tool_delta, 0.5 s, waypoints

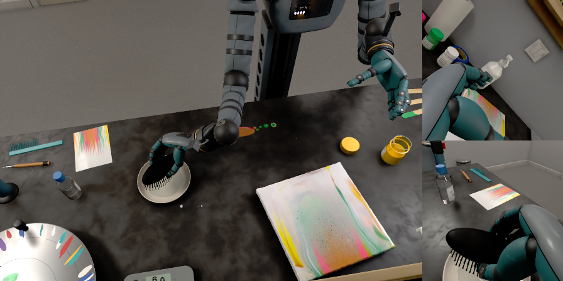R -170 766 431, -47 80 -38, -76 -14 64, 37, tips 16 19 124, 20 75 126, 4 68 126, -12 65 121, -28 86 109. L 355 586 506, -69 12 -71, -72 -9 68, 96, tips 15 12 123, 21 -106 124, 4 -106 125, -13 -107 122, -28 -104 102. Camera 841, -4 83 56, 100 5 0

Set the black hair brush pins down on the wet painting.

R508430440518505475486t500519496i500490499m500491497r500500500l500499500 L500500500500500500500
